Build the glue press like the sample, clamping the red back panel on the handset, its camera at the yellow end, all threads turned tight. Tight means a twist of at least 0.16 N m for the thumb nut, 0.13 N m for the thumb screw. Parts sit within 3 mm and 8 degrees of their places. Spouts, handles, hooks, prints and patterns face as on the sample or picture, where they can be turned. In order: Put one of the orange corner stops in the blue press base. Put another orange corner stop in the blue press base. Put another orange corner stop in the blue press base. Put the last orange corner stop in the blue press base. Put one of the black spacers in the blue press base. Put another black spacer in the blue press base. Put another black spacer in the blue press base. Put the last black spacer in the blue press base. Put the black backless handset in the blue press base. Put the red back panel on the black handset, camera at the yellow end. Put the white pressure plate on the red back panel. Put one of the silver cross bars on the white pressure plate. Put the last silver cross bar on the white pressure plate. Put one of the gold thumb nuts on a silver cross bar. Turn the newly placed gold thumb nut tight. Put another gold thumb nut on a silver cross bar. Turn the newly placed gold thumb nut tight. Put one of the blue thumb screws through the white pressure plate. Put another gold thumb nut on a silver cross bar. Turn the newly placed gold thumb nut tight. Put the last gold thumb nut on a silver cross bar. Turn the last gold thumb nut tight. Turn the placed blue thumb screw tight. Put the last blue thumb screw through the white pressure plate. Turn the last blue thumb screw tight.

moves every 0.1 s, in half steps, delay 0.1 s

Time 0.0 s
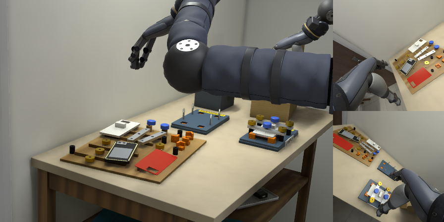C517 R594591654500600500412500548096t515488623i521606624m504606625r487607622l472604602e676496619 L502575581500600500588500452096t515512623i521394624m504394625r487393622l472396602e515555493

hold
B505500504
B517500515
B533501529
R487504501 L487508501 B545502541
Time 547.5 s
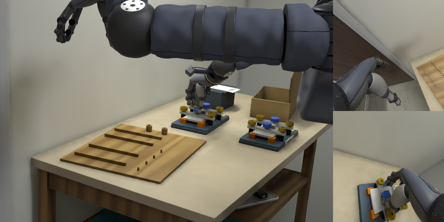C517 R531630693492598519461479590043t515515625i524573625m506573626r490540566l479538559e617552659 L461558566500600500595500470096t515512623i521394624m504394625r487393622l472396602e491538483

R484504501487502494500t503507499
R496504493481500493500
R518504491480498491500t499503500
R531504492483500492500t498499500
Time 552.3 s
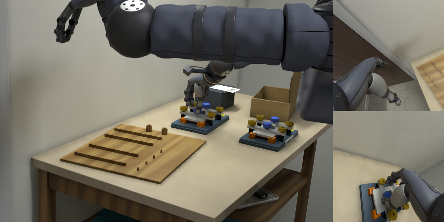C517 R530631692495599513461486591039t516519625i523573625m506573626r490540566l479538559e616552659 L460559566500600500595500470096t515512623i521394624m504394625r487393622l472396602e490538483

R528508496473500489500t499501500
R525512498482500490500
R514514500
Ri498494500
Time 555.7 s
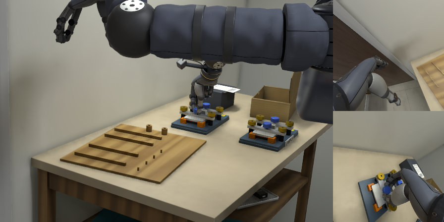C517 R534632691500600500486500599019t514529624i524563625m506563625r490541558l478541552e613555658 L460559566500600500595500470096t515512623i521394624m504394625r487393622l472396602e490538483

R502498499500540500500e472516497
R502500499500540500500t505526490r500501499
R502500499500530500500
R502498499500514500500
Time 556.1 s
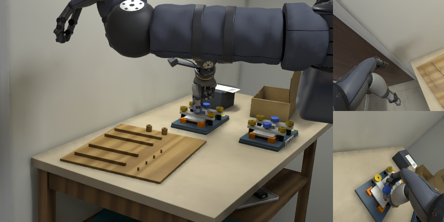C517 R534632691500600500515500599019t512530624i524563625m506564625r490542556l478541551e607559657 L460559567500600500595500470096t515512623i521394624m504394625r487393622l472396602e490538483

Rt507526491m500487494
hold
hold
R502500499500516500500t508529489i497486495m499485493
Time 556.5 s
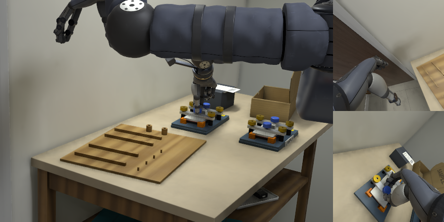C517 R534632691500600500518500598019t512529624i524563625m506564625r490543556l478541551e607559657 L460559567500600500595500470096t515512623i521394624m504394625r487393622l472396602e490538483

R502500499500534500500t509530488
R502498499500540500500
R502498499500536500500t511530488m499484493
R502498499499524498500
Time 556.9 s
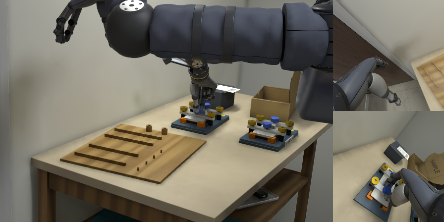C517 R534632691499600500542500591019t509530624i524562625m506565625r490543556l478541551e601563656 L460559567500600500595500470096t515512623i521394624m504394625r487393622l472396602e490538483

Rt514530488
hold
Rt516530488m499483492
Rt512523492i498490496m499487494
Rt504508498i499496499m500496498
Rt499499500i500501500m500501500
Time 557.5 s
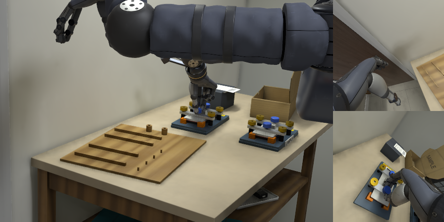C517 R534632691500600500545500589019t510529624i524563625m506564625r490543556l478541551e600564656 L460559567500600500595500470096t515512623i521394624m504394625r487393622l472396602e490538483

Rt499498500i500502500m501503501
Rt499497500i500503500m500504500
Rt500496500i499503500m500505500
Rt503494500i499506500m500504500r500500503l500499503
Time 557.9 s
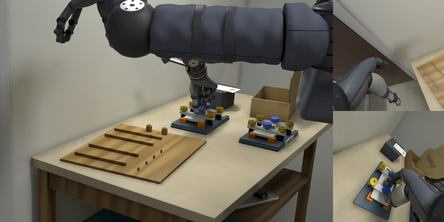C517 R534632691500600500546500589027t509526624i524566625m506569625r490543556l478541551e600564656 L461558566500600500595500470096t515512623i521394624m504394625r487393622l472396602e490538483

Rt504496500i500505500r500499504
Rt504498500r500498507l501498506
Rt503500500r500499504l501499503
R500496500r499501503
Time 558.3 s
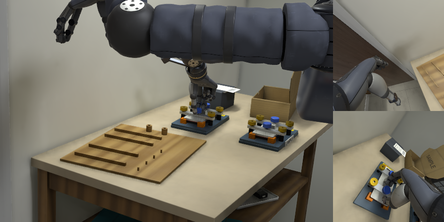C517 R534632691500600500546500589034t513522624i524571625m506571625r490541562l479539556e600564656 L461558566500600500595500470096t515512623i521394624m504394625r487393622l472396602e490538483

R500474500500494500500r500500502l500500502
R502448503501488502500r500500502
R508432512501478502500t501500500
R511428521500470500500r500499501l500500502
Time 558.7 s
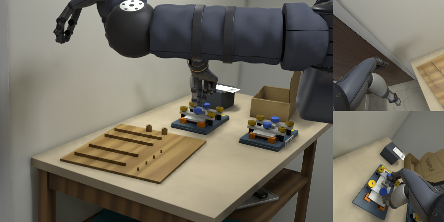C517 R535623692499600500537500593034t514522624i524571625m506571625r490541564l478539558e605559658 L460559566500600500595500470096t515512623i521394624m504394625r487393622l472396602e490538483

R517434534500468500500r500499501
R523442547500468500500r500499501
R527452556500468500500
R529460562500468500500
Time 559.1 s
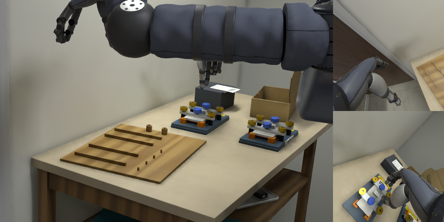C517 R539610702500600500514500599034t515522624i524571625m506571625r490540566l478539559e615548660 L461558566500600500595500470096t515512623i521394624m504394625r487393622l472396602e490538483

R530466564500468500500
R529470560500470500500
R523478547500478500500
R516484532500484500500
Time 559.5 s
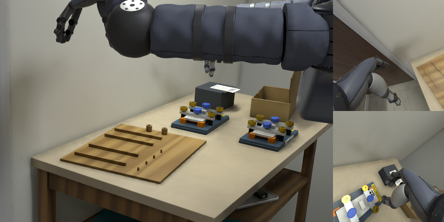C517 R546604715500600500492500600034t515522624i524571625m506571625r490540566l478539559e622541659 L461558566500600500595500470096t515512623i521394624m504394625r487393622l472396602e490538483

R509490521500490500500
R507494514501494502500
hold
R501498502
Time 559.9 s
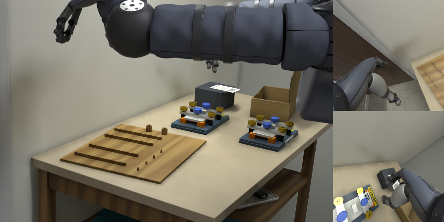C517 R547602718499600500487500599034t515522624i524571625m506571625r490540566l478539559e623539659 L461558566500600500595500470096t515512623i521394624m504394625r487393622l472396602e490538483

hold
hold
hold
hold
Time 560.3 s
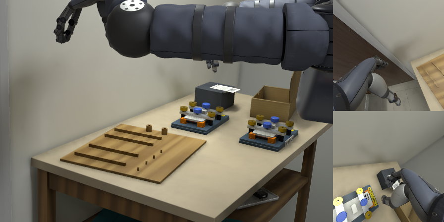C517 R547602718499600500487500599034t515522624i524571625m506571625r490540566l478539559e623540659 L460559566500600500595500470096t515512623i521394624m504394625r487393622l472396602e490538483

R502500499
hold
hold
hold
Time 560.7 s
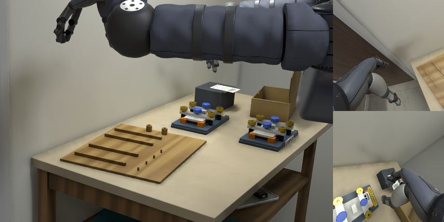C517 R547602718499600500487500599034t515522624i524571625m506571625r490540566l478539559e623539659 L461558566500600500595500470096t515512623i521394624m504394625r487393622l472396602e490538483

done
